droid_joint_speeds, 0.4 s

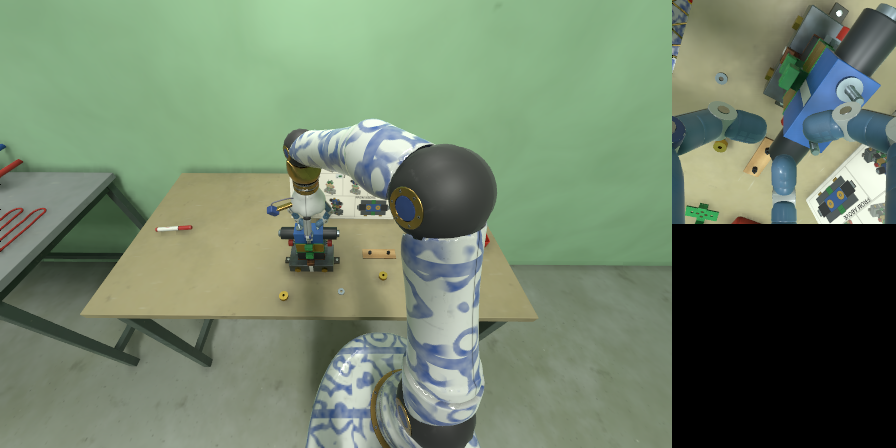R joints -16 20 17 95 -6 65 35, 459 222 221, 0 0 -100, 100 -1 0, 28, tips 0 -22 132, 19 11 133, -19 11 133. Torso joints 569. Base. Head 0 48. Camera 19 151 732, 67 0 -74, 0 -100 0

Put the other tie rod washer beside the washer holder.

[-0.15, 0.34, -0.01, -0.58, -0.08, 0.26, 0.10, 0.80, 0.000, 0.000, 0.000, 0.000, 0.000, 0.000, 0.000, 0.000, 0.000, 0.000, 0.000, 0.000, 0.000, 0.00, 0.00]
